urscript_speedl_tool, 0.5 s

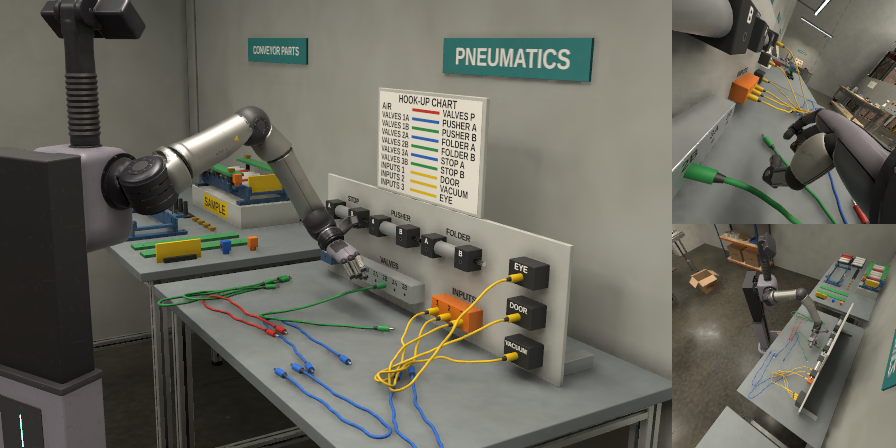R 70 545 1749, 48 87 -12, 22 -25 -94, 16, tips 14 20 90, 14 59 91, 6 36 62, -8 34 56. Base. Camera 1488, 0 23 97, 100 -1 0

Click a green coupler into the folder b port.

speedl(in_tool([-0.027, 0.098, 0.073, 0.11, 0.06, 0.59]), a=5)
rq_move(204)
set_thumb([0.000, 0.000, 0.000])
set_index([0.000, 0.000, 0.000])
set_middle([0.000, 0.000, 0.000])
set_ring([0.000, 0.000, 0.000])
set_base([0.000, 0.000, 0.000])
